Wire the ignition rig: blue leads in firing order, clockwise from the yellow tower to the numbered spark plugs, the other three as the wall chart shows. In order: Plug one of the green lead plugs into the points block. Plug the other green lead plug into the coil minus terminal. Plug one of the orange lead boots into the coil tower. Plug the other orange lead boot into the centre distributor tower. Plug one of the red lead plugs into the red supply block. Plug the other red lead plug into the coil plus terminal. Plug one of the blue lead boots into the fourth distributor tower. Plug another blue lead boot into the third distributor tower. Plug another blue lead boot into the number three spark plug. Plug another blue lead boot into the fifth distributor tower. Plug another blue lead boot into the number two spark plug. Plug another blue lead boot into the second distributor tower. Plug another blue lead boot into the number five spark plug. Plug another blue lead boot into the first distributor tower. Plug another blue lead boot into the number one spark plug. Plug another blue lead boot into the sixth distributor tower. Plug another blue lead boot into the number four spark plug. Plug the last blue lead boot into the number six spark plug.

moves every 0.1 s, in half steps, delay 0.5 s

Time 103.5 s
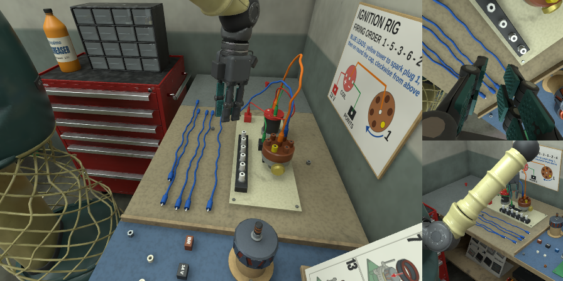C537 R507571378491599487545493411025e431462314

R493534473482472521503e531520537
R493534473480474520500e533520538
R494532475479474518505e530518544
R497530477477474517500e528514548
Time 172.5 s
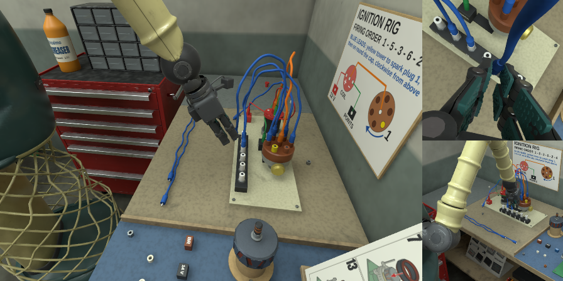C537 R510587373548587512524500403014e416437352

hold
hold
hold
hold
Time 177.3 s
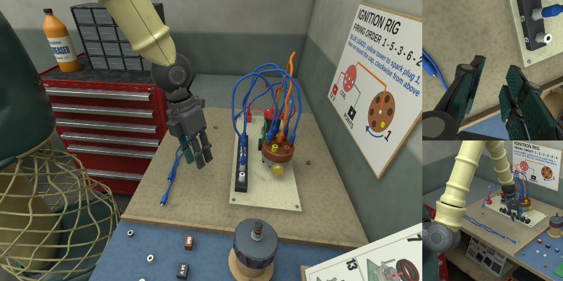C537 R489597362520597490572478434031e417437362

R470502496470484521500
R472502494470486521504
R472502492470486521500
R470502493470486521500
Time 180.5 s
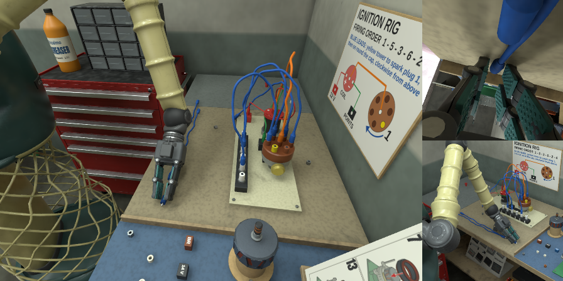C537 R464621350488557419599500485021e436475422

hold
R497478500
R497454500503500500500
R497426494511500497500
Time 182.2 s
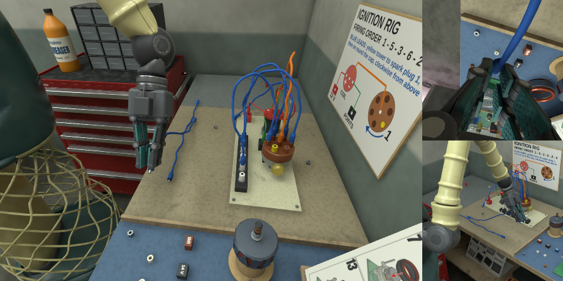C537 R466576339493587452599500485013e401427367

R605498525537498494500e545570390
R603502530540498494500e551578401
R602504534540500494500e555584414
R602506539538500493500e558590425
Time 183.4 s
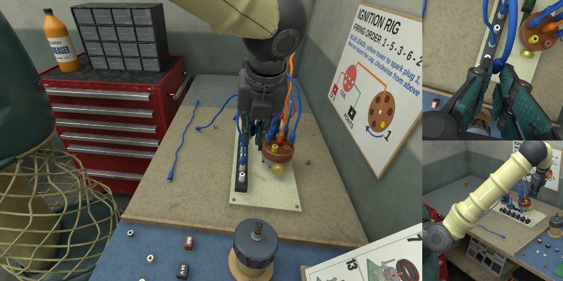C537 R524568352503594533599501489013e420462298

R501520516
R497508511
hold
hold
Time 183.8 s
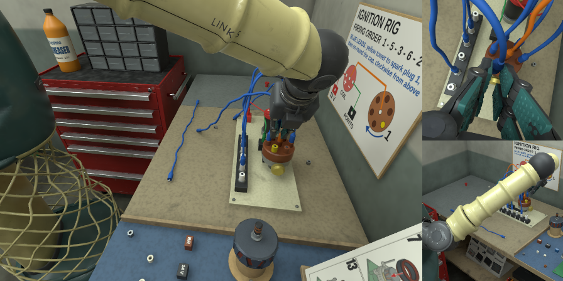C537 R542574364506584554599501487013e433480295

hold
hold
R497498500
hold
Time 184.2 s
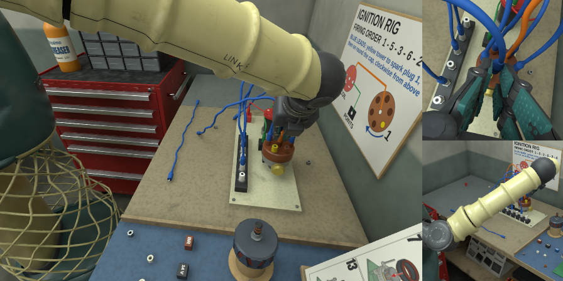C537 R544579368508581558599500487013e436485296

R496498501
hold
hold
hold
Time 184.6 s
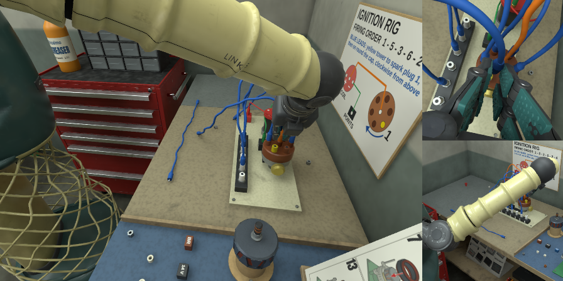C537 R544579368507581558599500487013e436485296

hold
hold
hold
hold
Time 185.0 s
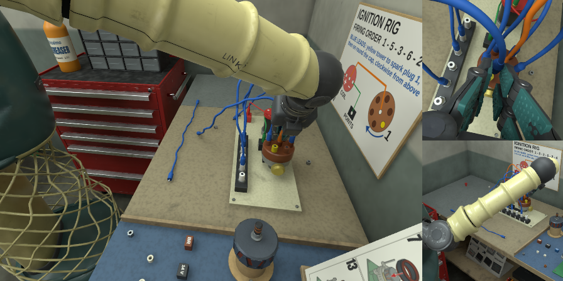C537 R543579368507581558599500487013e436485296

R499520501500500497500
R500542503
R500552503
R501544501
R497534500
R497522500
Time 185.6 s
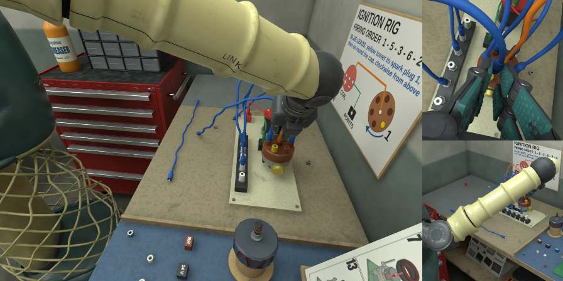C537 R543579368507581558599500487013e436485296

R499520501499500499500
R500522503
R499526504
R499528504
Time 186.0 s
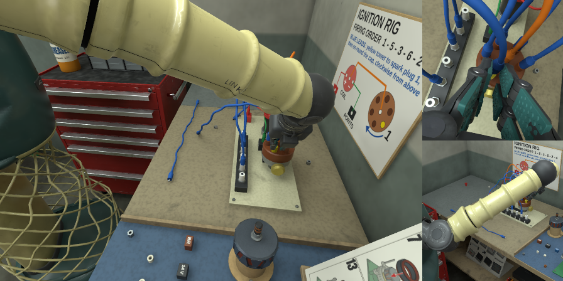C537 R544589369508581558599499487013e438489296

R500526503
R500520506
hold
hold
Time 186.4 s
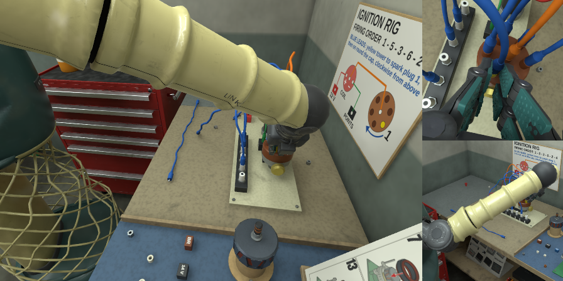C537 R544592369509581558599498487013e439491295

R499508504
R499498501
R499496501
R499496501
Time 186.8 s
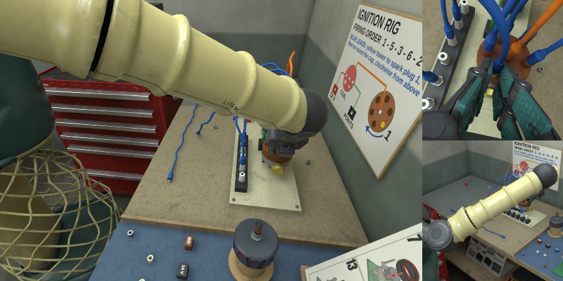C537 R544594369509580559599498486013e439493295

hold
hold
R499496501500500500510
R499496501500500500506
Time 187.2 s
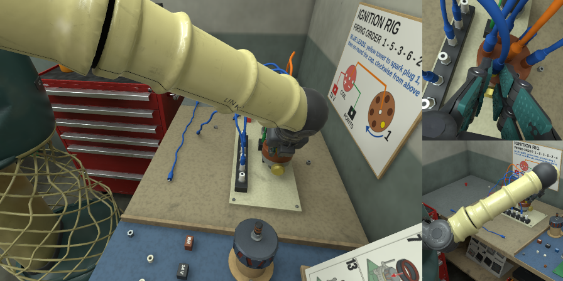C537 R544593369509581558599499487013e439492295

hold
hold
R497494492
R496480476
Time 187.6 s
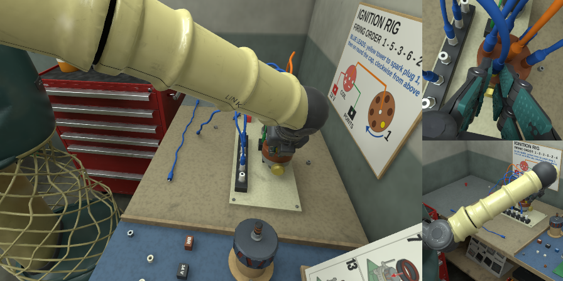C537 R544593369509581557599499487013e439491296

R487464462497508500500
R476454453493520501500
R463448458490530501500
R453450468487534504500
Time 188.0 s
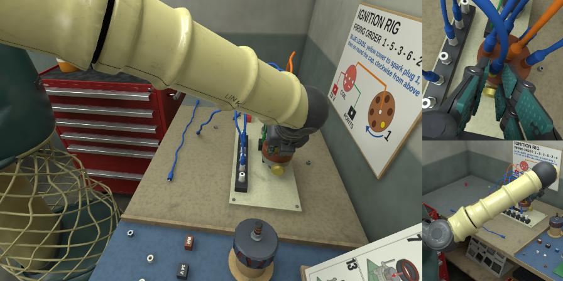C537 R544593368509581557599499487019e439491296

R443454477486536506500
R438458483486536506500
R434462485487536507500
R432464486487538507500
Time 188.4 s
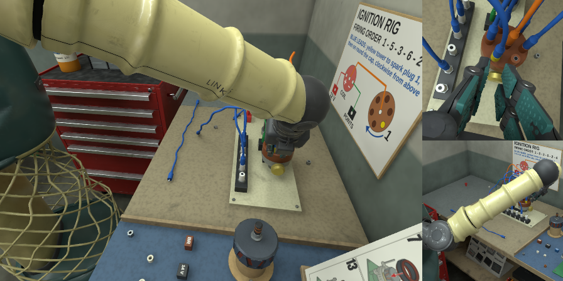C537 R540585360514583554597499477019e433485291

R435468494489538509500
R439472504487536510500
R446478511489536511505
R452482517489536511500
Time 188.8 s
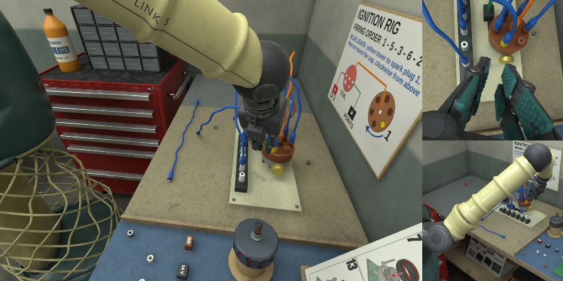C537 R528576355524588541588499452019e420465294

R456488524489536514507
R460492531489536514500
R463496537492536514503
R466498540494536514500
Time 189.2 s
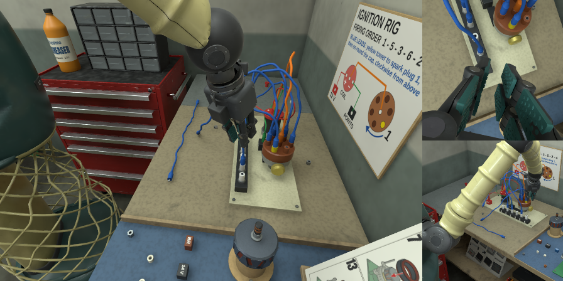C537 R516570353528591529574499432019e408445310

R470498544494534514500
R475502548494534514500
R477504551496536516505
R479506552496536516500
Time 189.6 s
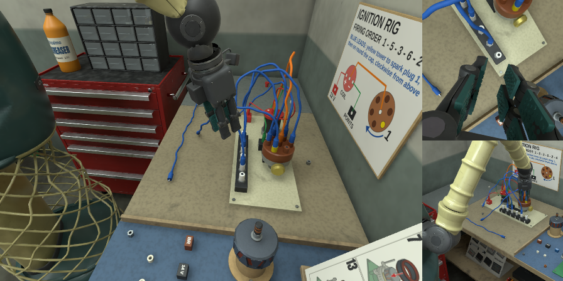C537 R505568359525596513550499413029e404432336

R479508555497534517500
R482510558499534516500
R485510558500536514505
R485510558501536516500
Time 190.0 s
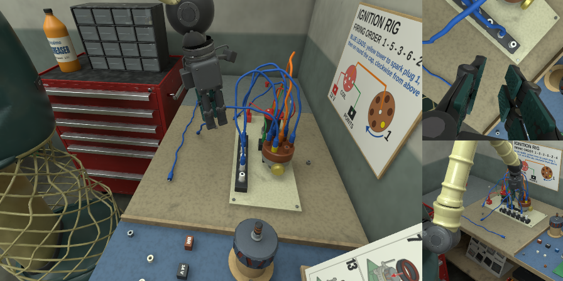C537 R499568368517598504525499403032e403428360

R483512557501534516500
R485514552503534514500
R485516552506536514505e513520547
R486516554506536514500e513520541
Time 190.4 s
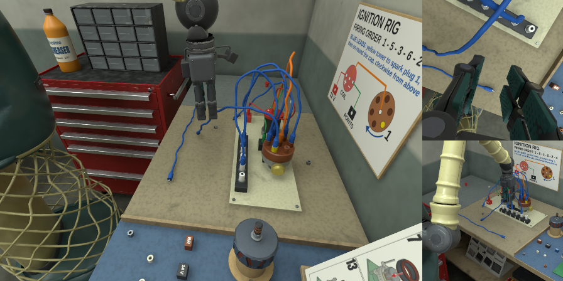C537 R495570381506600499499499400037e404430381

R487516552506536514500e513518533
R487516552507536513500
R486518548509536511505
R487520547509536511500
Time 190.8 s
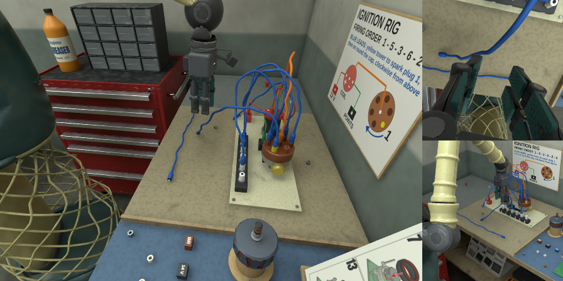C537 R492573393494600500473499404042e405434394

R489522548508536508500
R490524547508536508500
R490524544508536508500
R492524542510536507500
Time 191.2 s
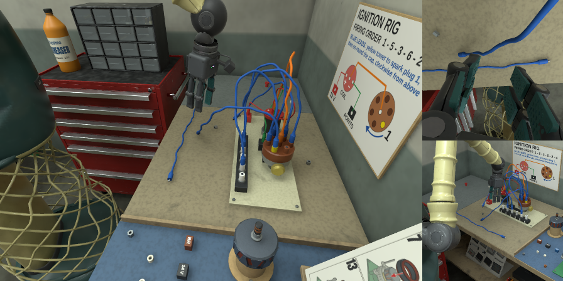C537 R489576404485599508448499415047e408438403

R490528541511536506500
R490532541511536506500
R492536542511536506500
R493540544513538504500e518514496
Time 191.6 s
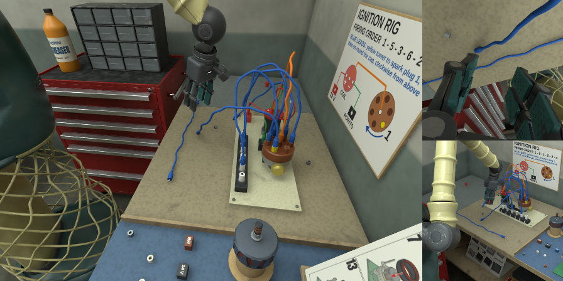C537 R486581414482597518427499432049e411441406

R492546542511536503500e523516494
R492556540511534503500e533520487
R493556533510526501500e535522482
R496544521506516500500e528518483
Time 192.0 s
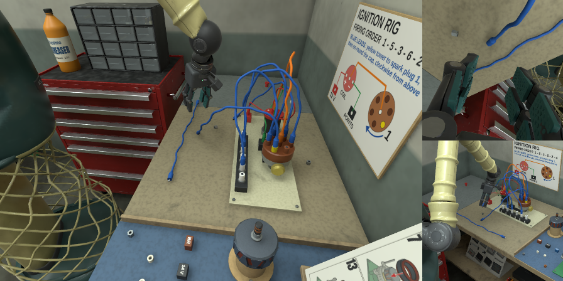C537 R484588423484594530411499454049e414443406

R497526508503508500500e518510487
R497508503
hold
hold
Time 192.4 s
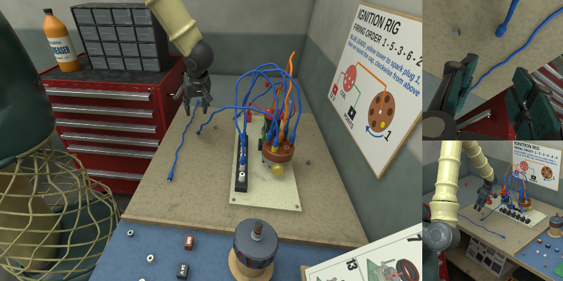C537 R483599432490591541402499479049e419447405

hold
R503518500492498497472
R504538499484498496500
R503550500480498494500
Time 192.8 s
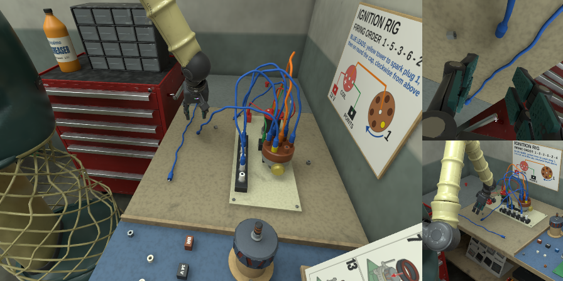C537 R482604434492590543401499484049e423450403

R506550497482498493500
R504540490487498496500
R503528486
R501520484
R500518486
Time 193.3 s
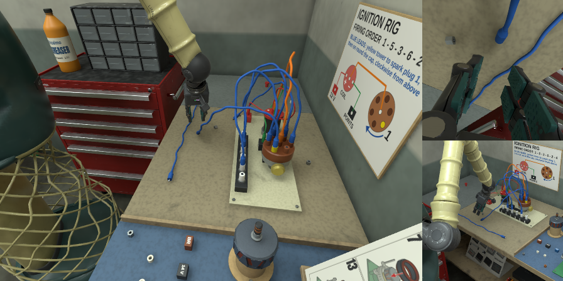C537 R483607434493592538401500483026e423452408

R500510492
hold
hold
R500498500500500500479
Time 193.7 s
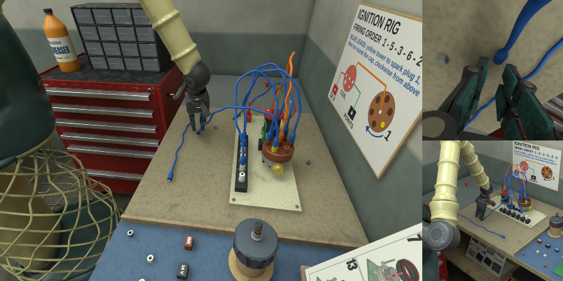C537 R484616432495596529402501482021e425458415

R500500500
hold
hold
hold
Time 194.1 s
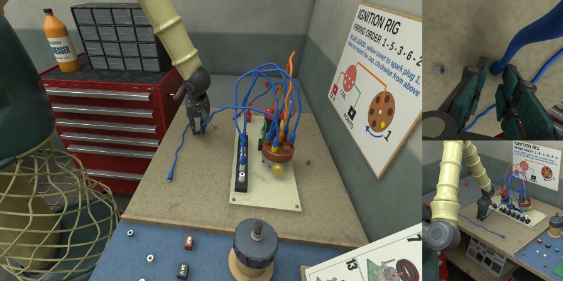C537 R484619430495595529402501482021e427459413

hold
Re503498494
Re513494465
Re523492441
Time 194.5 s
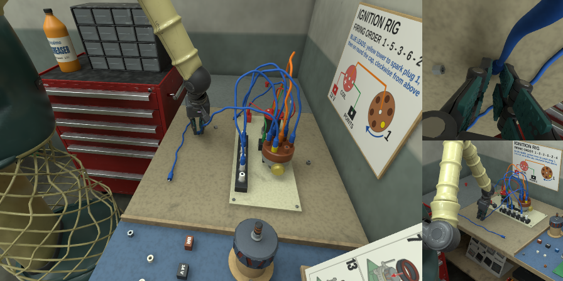C537 R484619430496595529402501482014e427459413

Re524492433
Re524494433
Re523498438
Re523500441
Re520502443
Re517504446
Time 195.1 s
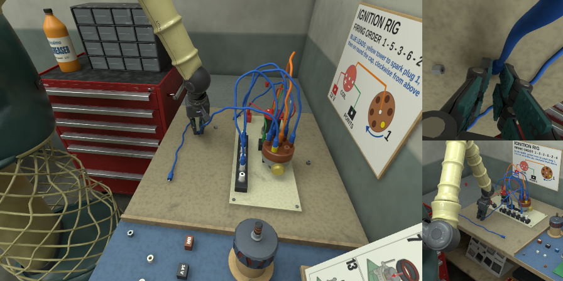C537 R484619430496596529402501482014e430458407

Re517506449
Re517506452
Re517506455
Re515508456
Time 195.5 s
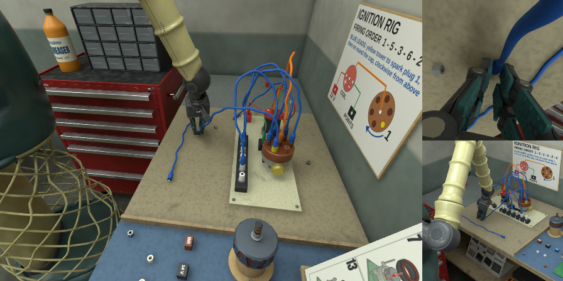C537 R484619430496596529402501482014e434457394

R499502501e515510456
Re514510458
Re514512458
Re513512459
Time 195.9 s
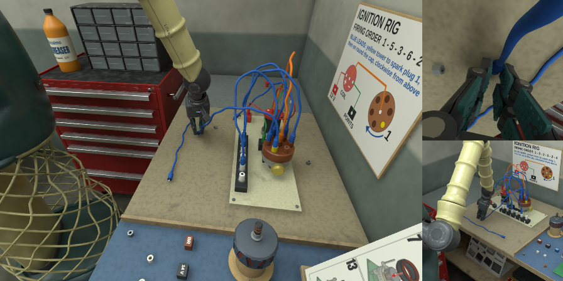C537 R484619430496596529402501482014e438458384

Re513514459
Re514514460
Re513514459
Re513516462
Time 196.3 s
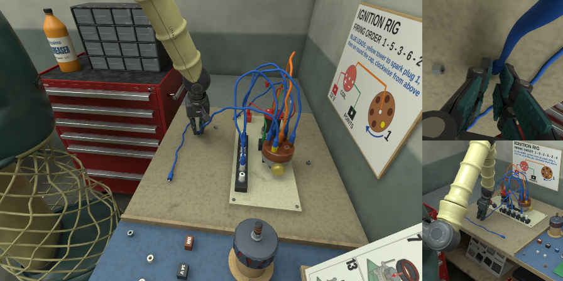C537 R484619430496596529402501482014e440459375

Re513518462
Re513518459
Re513520459
R499488504500500500500e503508469
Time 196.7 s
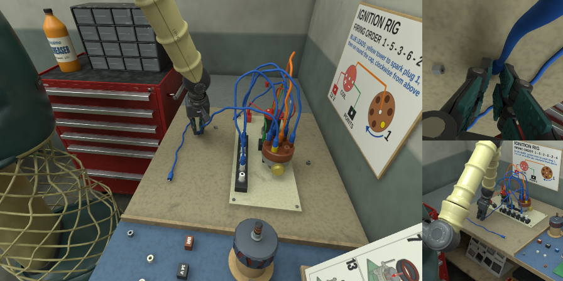C537 R484619430496596529402501482014e443462367

R497466511e489486486
R501444510492496497500e470460518
R504428504480488497500
R510432501472484494500
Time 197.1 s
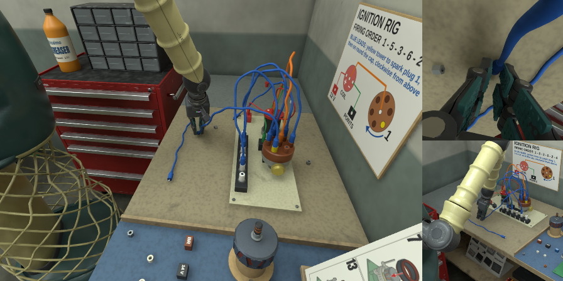C537 R484619430496596529402501482014e445465359

R514448500467484493500
R518462499465484490500
R520470500465482490500
R521474499465482487500
